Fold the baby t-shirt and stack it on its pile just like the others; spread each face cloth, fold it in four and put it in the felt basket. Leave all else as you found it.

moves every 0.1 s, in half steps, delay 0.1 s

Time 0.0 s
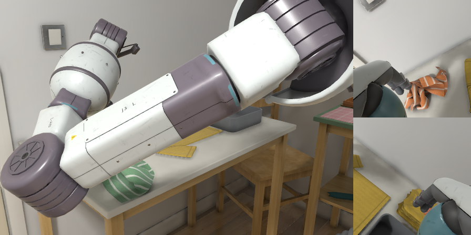C518 R543571576500600500423500564119t521486652i530630654m506630655e672475563 L433575494500600499577499436119t522514652i530370654m506370654e441571375

hold
Le492484494
Le480460482
L500498500e474444477
Le476440476
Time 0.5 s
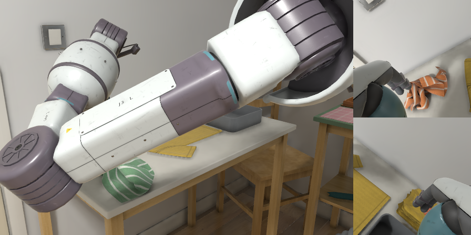C518 R543571576500600500423500564119t521486652i530630654m506630655e672476563 L433575494500600499577499436119t522514652i530370654m506370654e438564372

Le478440478
L500500500e478440480
Le480442482
Le482440482
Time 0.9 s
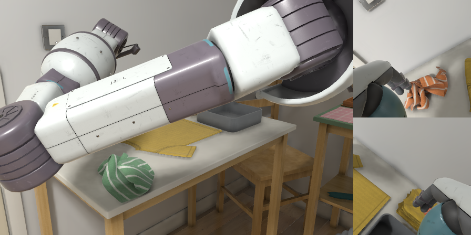C518 R543571576500600500423500564119t521486652i530630654m506630655e672476563 L433575494500600499577499436119t522514652i530370654m506370654e433551368

Le484438484
Le486442486
L500500500e488446490
Le490446492
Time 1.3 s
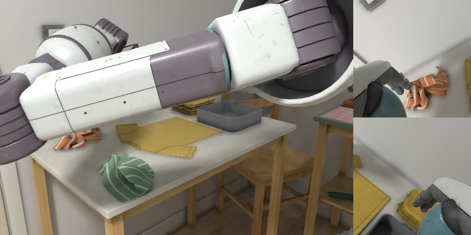C518 R543571576500600500423500564119t521486652i530630654m506630655e672476563 L433575494500600499577499436119t522514652i530370654m506370654e430539365

Le490444490
L500498500e492444494
Le494450498
Le494446496
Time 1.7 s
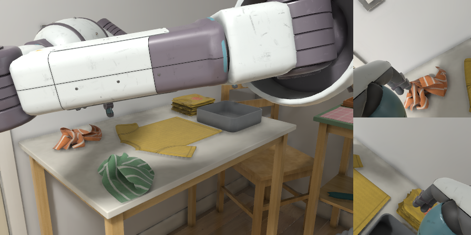C518 R543571576500600500423500564119t521486652i530630654m506630655e672475564 L433575494500600499577499437119t522514652i530370654m506370654e428527364

Le496454498
hold
hold
hold
